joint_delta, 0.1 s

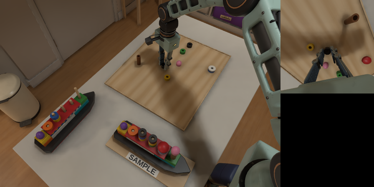R joints 43 64 16 71 -20 48 -95, 539 -344 41, 0 0 -100, 96 -30 0, 27. Torso joints 385. Base. Camera 218 230 767, 35 -42 -83, -79 -61 -2

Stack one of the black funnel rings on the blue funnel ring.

R490468504522505512513487
